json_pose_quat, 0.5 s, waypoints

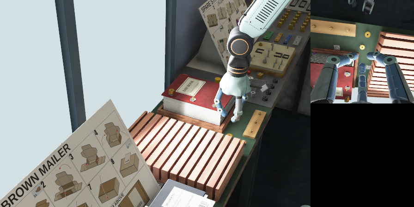R 314 134 97, 0 1 -100, 14 99 1, 27, tips 0 -21 147, 19 11 146, -18 11 147. Base. Camera -257 1131 894, 55 -62 -56, -74 -67 0
{"arm": {"position": [0.314, 0.134, 0.097], "rotation": [0.000, -0.068, -0.998, -0.003], "gripper": 0.027, "thumb": [0.000, -0.021, 0.147], "index": [0.019, 0.011, 0.146], "middle": [-0.018, 0.011, 0.147]}, "base": [0.000, 0.000, 0.000]}

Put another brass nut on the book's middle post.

{"arm": {"position": [0.313, 0.134, 0.041], "rotation": [0.002, 0.058, -0.998, -0.002], "middle": [-0.018, 0.010, 0.147]}}
